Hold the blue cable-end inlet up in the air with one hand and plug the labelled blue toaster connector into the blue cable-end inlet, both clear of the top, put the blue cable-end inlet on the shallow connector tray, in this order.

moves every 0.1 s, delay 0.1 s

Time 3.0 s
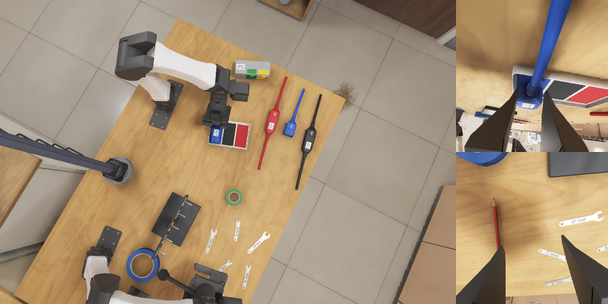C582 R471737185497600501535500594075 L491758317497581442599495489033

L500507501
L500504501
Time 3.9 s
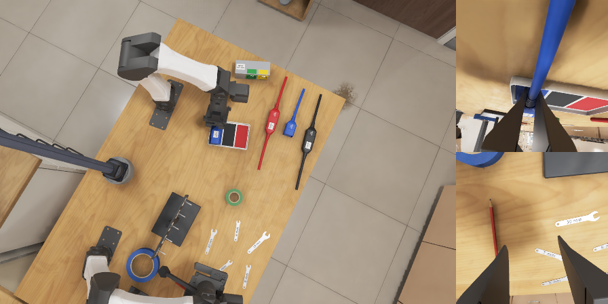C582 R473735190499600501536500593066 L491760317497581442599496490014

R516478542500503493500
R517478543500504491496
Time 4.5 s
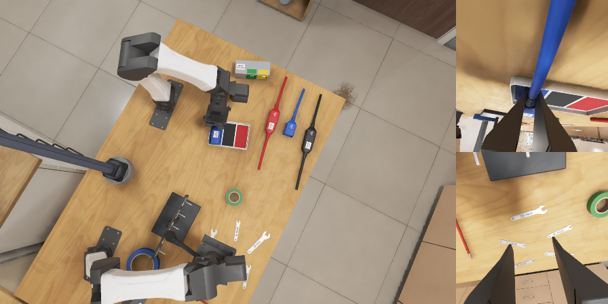C582 R484723215519598501542490590052 L490760317497581442599496490014

R522484548505506485500 L502477500500498500500
R522485549507506484500 L504466497500495501500
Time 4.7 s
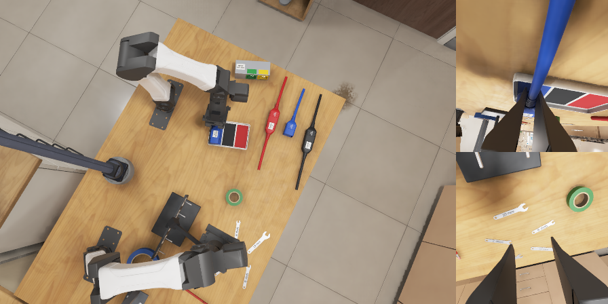C582 R489719225529596503545483588049 L490756316497581442599497490014

R521487550510506483500 L507460494500488504500
R520488551512506483500 L509459490500480507500
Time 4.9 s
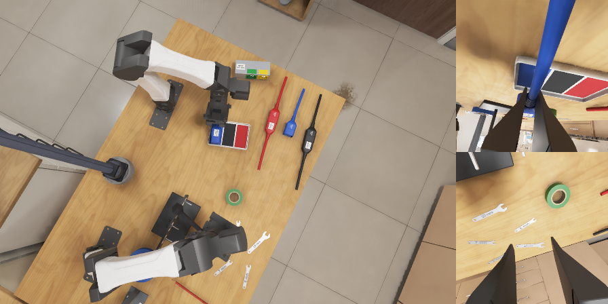C582 R493717234539592507546473584049 L491749315499581441600499497014

R519490552515505482500 L511462486499471511500
R518492552518505483500 L511467483498465513500
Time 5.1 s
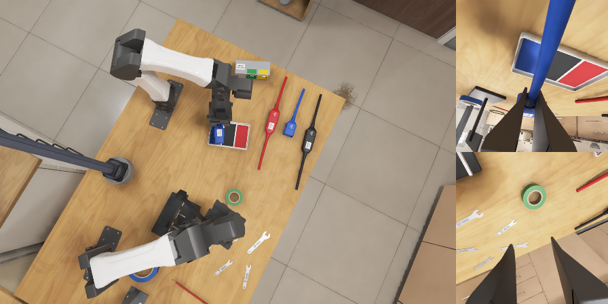C582 R498716247553583516545457578049 L494740312506581442597509522014

R516495551520504484500 L511473481496463515500
R514498550522503485500 L511477480494463514500
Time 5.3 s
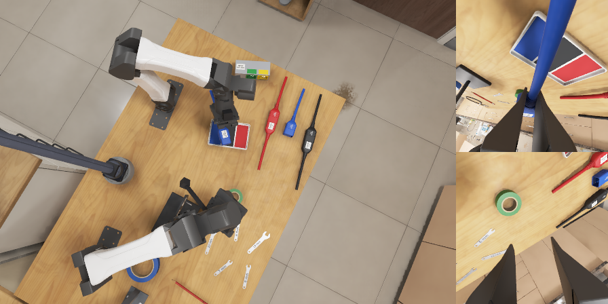C582 R501715254560577523543446572049 L495736309510581442590517540014

R511503549523502486500 L512481479491463514500
R508506547522501489500 L512484478489464514500
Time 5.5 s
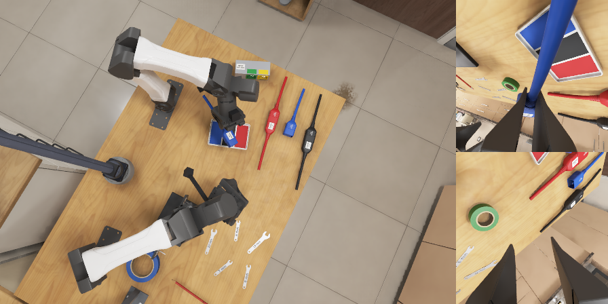C582 R504716264567566532538431562049 L497733305517579441575528560014

R506508543519499492500 L512485478488465513500
R505507536514499494500 L511484479487469512500
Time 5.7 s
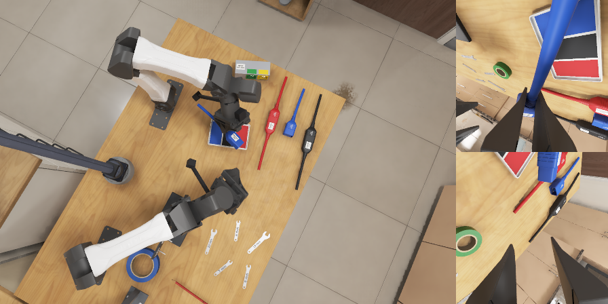C582 R506718272571557540534422552049 L499730301524577440555540573014

R505508526508499497500 L509487484489476509500
R504510517 L506491489492484507500
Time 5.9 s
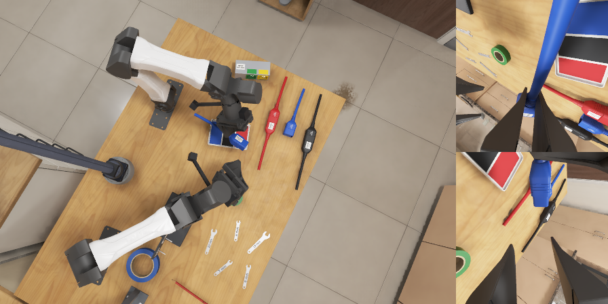C582 R507718277573552544530417547049 L501728298529574439538550578014

R501510509 L503495494495492503500
hold
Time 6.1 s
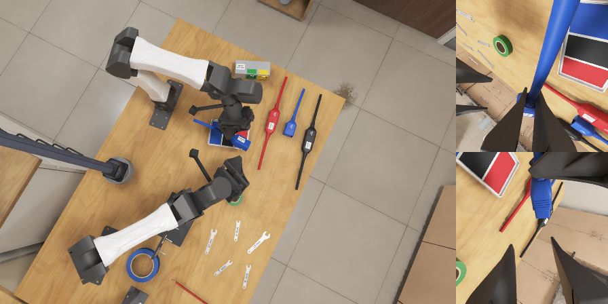C582 R507720279573552545531417547049 L502727297531573439530553579014

R500502502500500500500
hold
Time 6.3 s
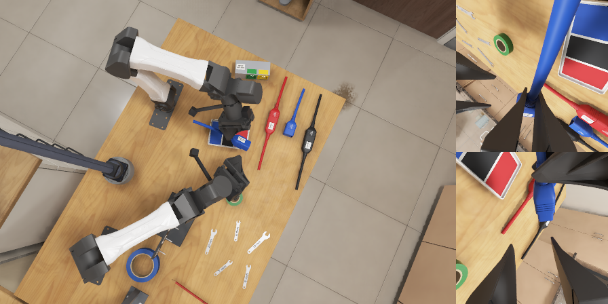C582 R507720279573552545531417547049 L502727296531573439530554579014

R501501502501500500496 L501497498
R501501506502501500500
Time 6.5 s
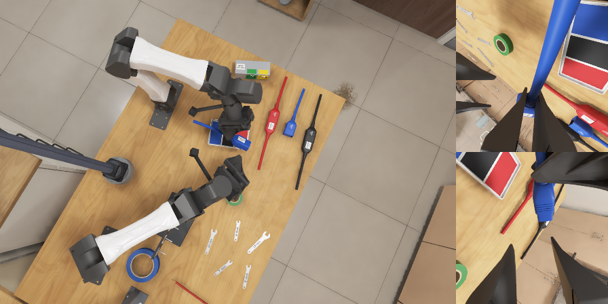C582 R507720279573552545531417547045 L502727296531573439530553579014

R501501513503501499500
R502502520505502498500
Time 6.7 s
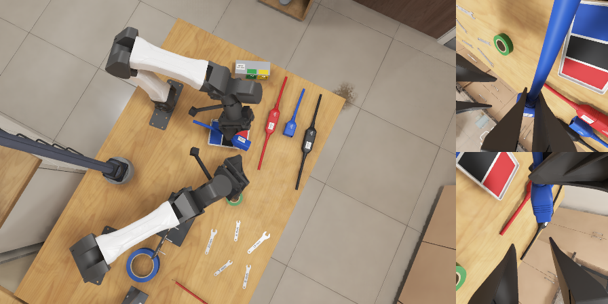C582 R507720282573551545531416545045 L502727296531573439530554579014

R502502527506503498500
R503504530506503499500
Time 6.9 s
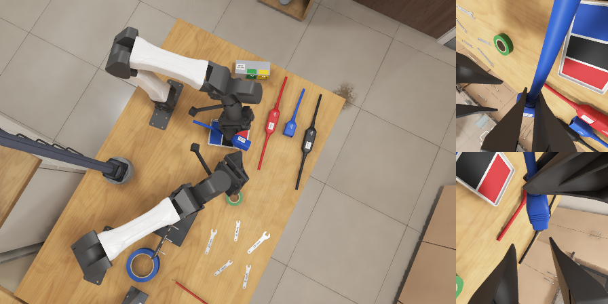C582 R508720286575548546530414541045 L502727296531573439530554579014

R504506528505502499500
R505508523
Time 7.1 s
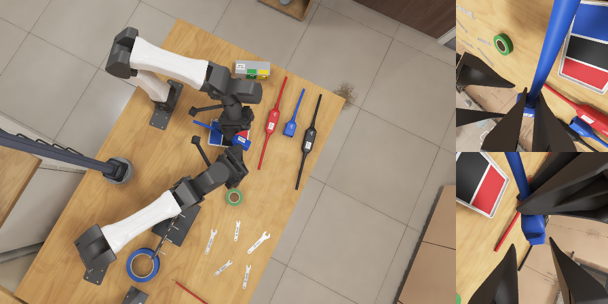C582 R509722293576546546530412537045 L502727296531573439530554579014

R505508519
R504506514
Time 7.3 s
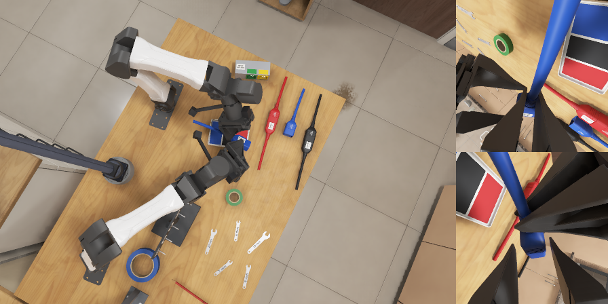C582 R509723295576546546530412537045 L502727296531573439530554579014

R504504511
hold
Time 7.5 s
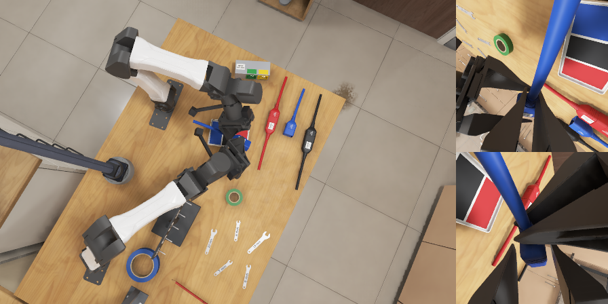C582 R510724297576545546530412537045 L502727296531573439530554579014

R501502503
hold
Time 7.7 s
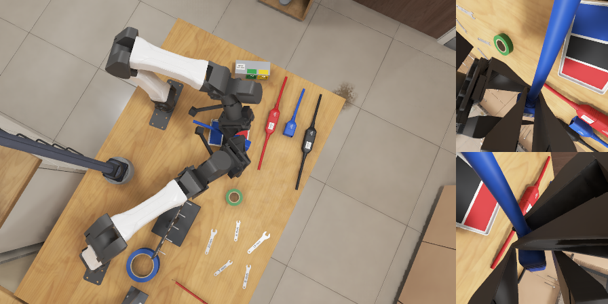C582 R510724298576545547530412537045 L502727296531573439530554579014

R501502501
hold
R500502502
R500502501501501500460
R501502501501501500460
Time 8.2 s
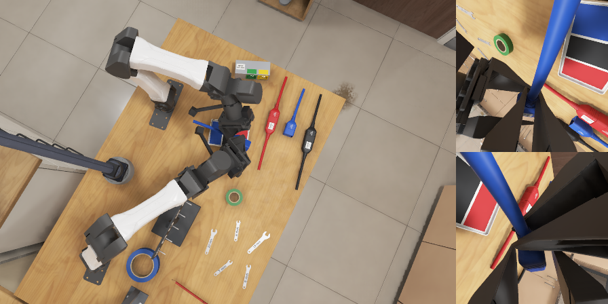C582 R510724298576545547530412536039 L502727296531573439530554579014

R500503501500500500461
L501497498499500499500
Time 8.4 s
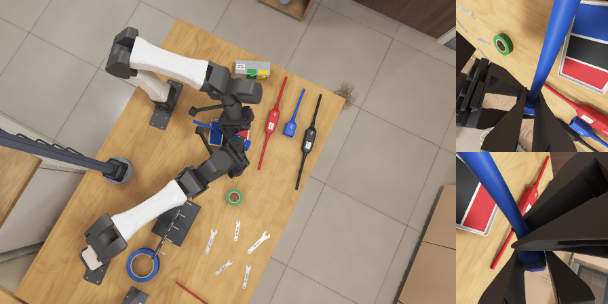C582 R510724298576545547530412536027 L502727296531573439530553579014

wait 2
L501497498499500499522
hold
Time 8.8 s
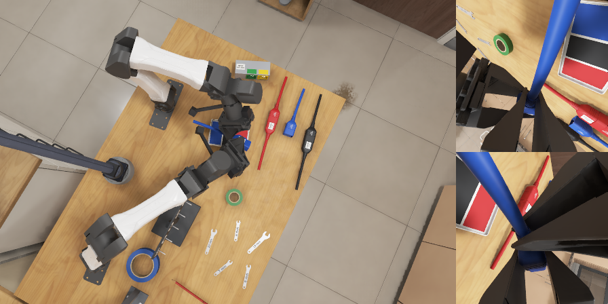C582 R510724298576545547530412536027 L502727296531573439530553579023

hold
hold
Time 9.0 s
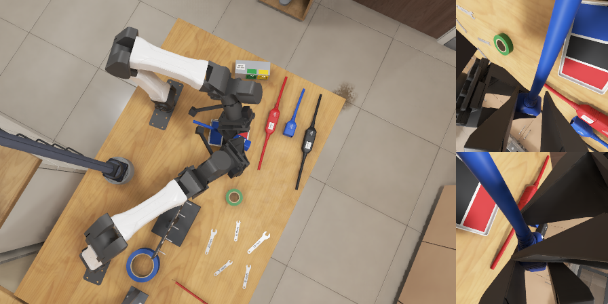C582 R510724298576545547530412536027 L502727296531573439530554579036

L502495500
L502490503
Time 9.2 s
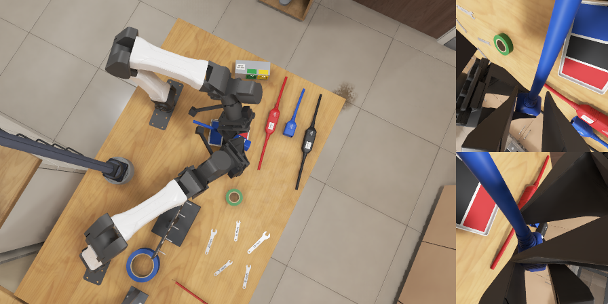C582 R510724298576545547530412536027 L502727296531573439530554579036

L504483508500500500503
L507476516500498501500
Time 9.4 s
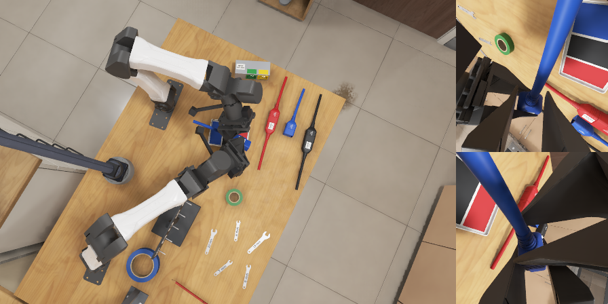C582 R510724298576545547530412536027 L502725297531573439530554579036

L515473523500494505506
L523474528501488510500
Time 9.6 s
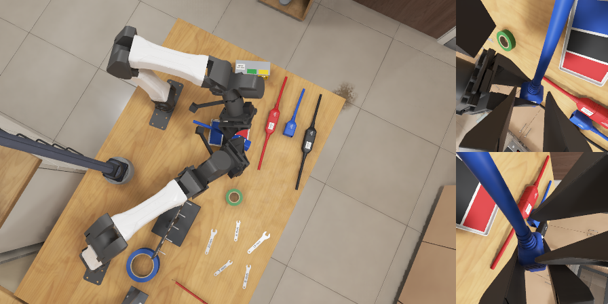C582 R510724298576545547530412536027 L504720301532573440528553580045

L534481530501482516505
L541491530502476520500
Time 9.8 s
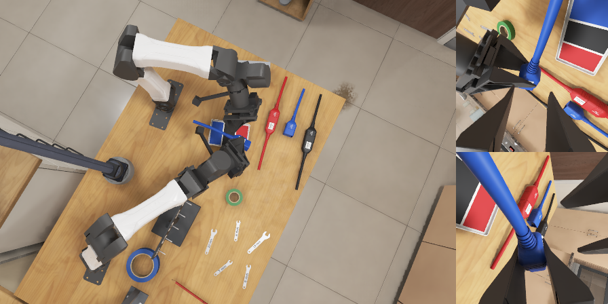C582 R510724298576545547530412536027 L512715308531577445512555583050

L545505527503471523506
L544518522504469524500
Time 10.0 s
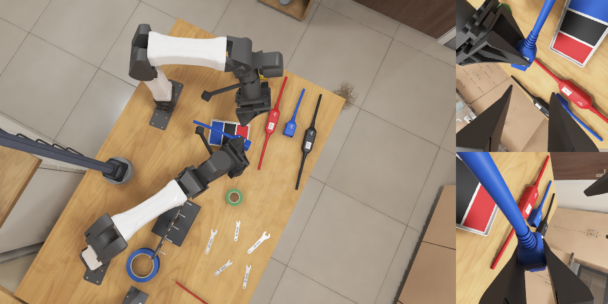C582 R510724298576545547530412536027 L519715312530581450495554584056

L542529515505468523500
L542539509506467522500
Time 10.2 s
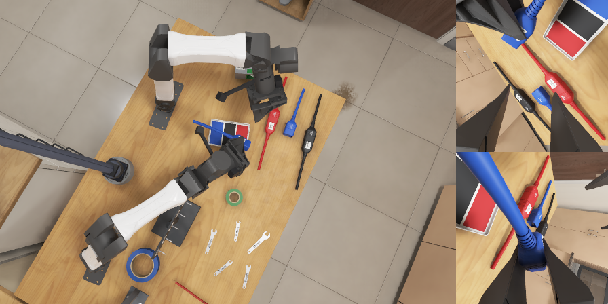C582 R510724298576545547530412536027 L528719315527587458469549582056

L541543505507466521500
L541543499508466520500
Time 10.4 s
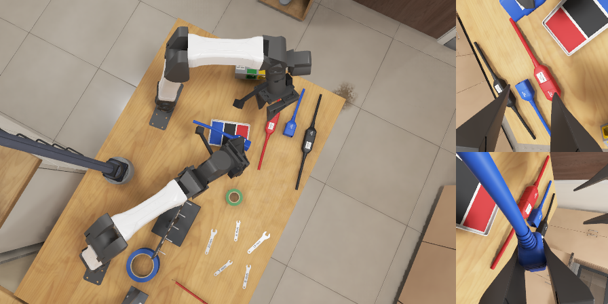C582 R510724298576545547530412536027 L536726317523592468445540574056

L541540495508467519500
L541535493509468517500
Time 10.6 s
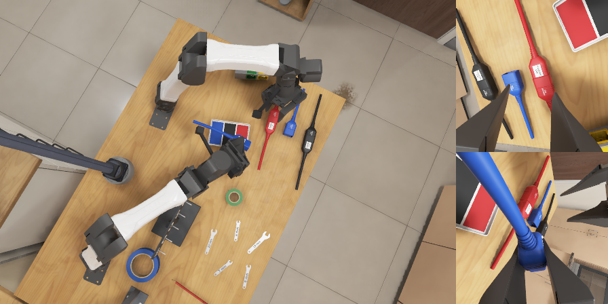C582 R510724298576545547530412536027 L545734316518596478425528560056

L536529494508472514500
L527521494507479511500
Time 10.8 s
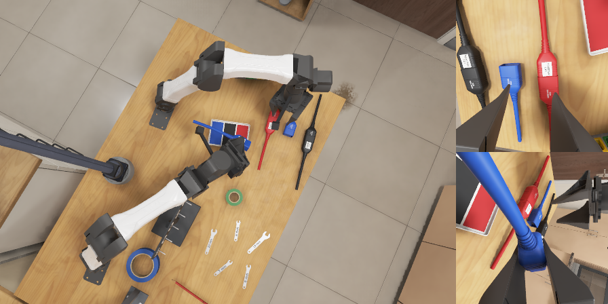C582 R510724298576545547530412536027 L556741315513599489410516540056

L514514496504488508500
L504509498502495506500
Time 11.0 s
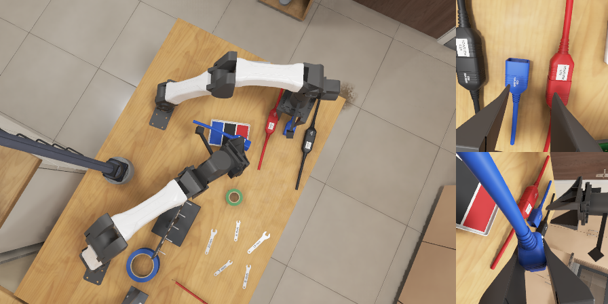C582 R510724298576545547530412536027 L561743314512599492406514532056

hold
hold
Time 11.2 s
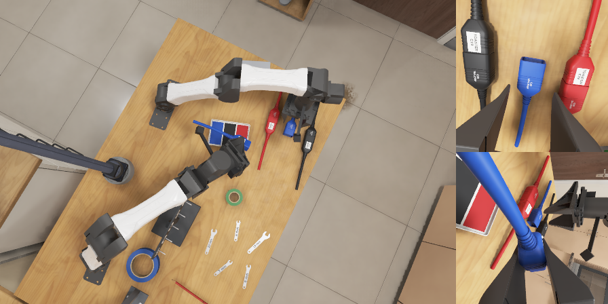C582 R510724298576545547530412536027 L566743313517598493407519530056

hold
hold
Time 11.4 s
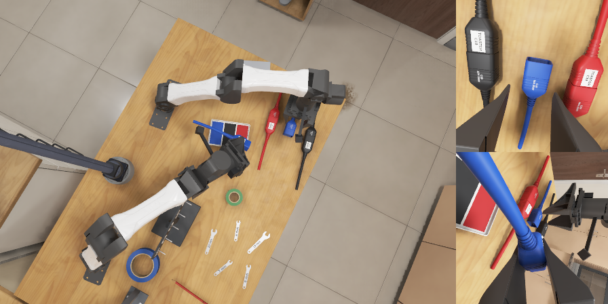C582 R510724298576545547530412536027 L567743313519598492407521530056

hold
L466513501
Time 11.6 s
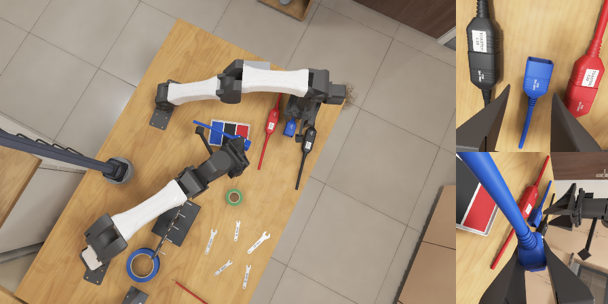C582 R510724298576545547530412536027 L569742313522597492408523530056

hold
hold
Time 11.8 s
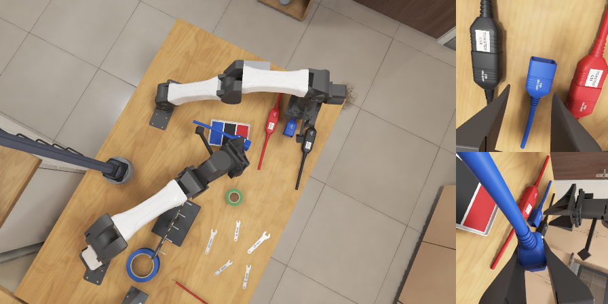C582 R510724298576545547530412536027 L570743313522597492408524530056

L459506501501499517505
L462504499501499514507
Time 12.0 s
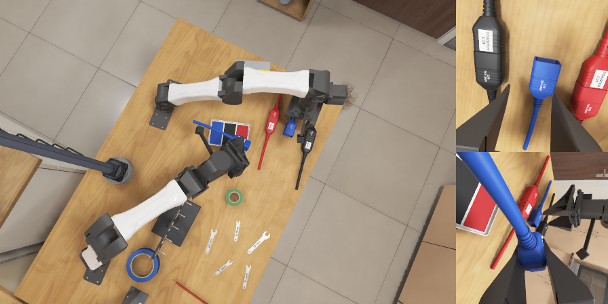C582 R510724298576545547530412536027 L569745313520598492407522530056

L472499497500499508500
L489494495499499499500
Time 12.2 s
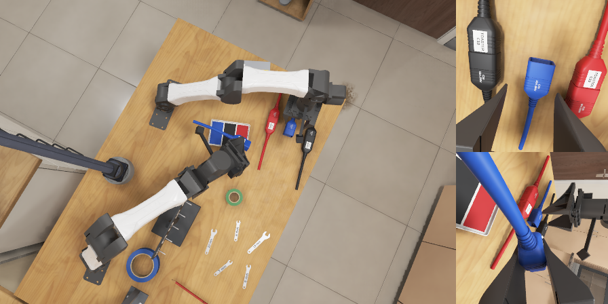C582 R510724298576545547530412536027 L563747313513599493406514529063

L497497495499498496500
L500500496500498496500
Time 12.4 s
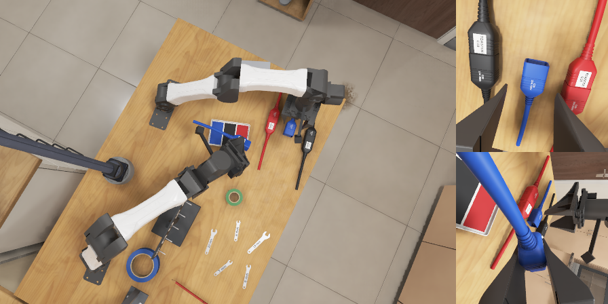C582 R510724298576545547530412536027 L562746312514599492405516529063

L501501498500499497500
L501499499
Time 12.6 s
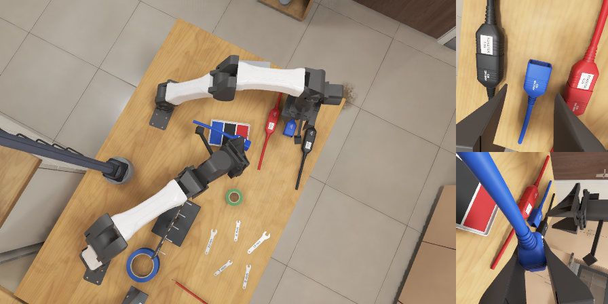C582 R510724298576545547530412536027 L562747311517598492405518527063

hold
hold
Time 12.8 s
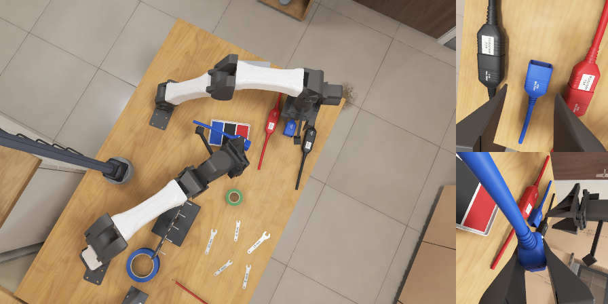C582 R510724298576545547530412536027 L563746311518598492406520527063

L496506499
L496511499500500502500
